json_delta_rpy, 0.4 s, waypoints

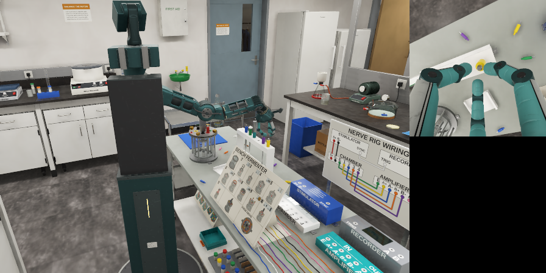R 169 -679 261, 9 -29 -95, -77 58 -25, 21, tips 0 -19 153, 17 10 153, -16 9 153. Base. Camera -1281 -108 875, 91 -13 -38, -15 -99 -2

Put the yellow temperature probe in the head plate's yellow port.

{"arm": {"position": {"x": 0.2, "y": -2.0, "z": -9.5}, "rotation": {"roll": -0.4, "pitch": 0.1, "yaw": 0.1}, "grip": 0.14, "index": {"index_x": 0.2, "index_y": -0.1, "index_z": 0.0}, "middle": {"middle_x": -0.3, "middle_y": -0.4, "middle_z": 0.0}}, "base": {"forward": -0.2, "left": 0.0, "turn_left": 0.0}}
